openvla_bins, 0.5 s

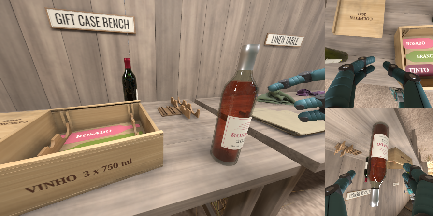R 258 -25 218, -74 34 57, -42 44 -80, 108, tips 0 -63 146, 12 62 147, -12 62 147. L -456 -52 165, -16 71 68, 96 -6 29, 17, tips 0 17 145, 12 -17 147, -12 -17 147. Base. Head -14 21. Camera 257, 0 -94 -35

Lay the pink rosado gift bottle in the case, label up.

128 147 138 110 131 146 219 128 128 128 128 128 128 128 128 128 106 118 112 131 140 124 34 128 128 128 128 128 128 128 128 128 128 128 128 128 128
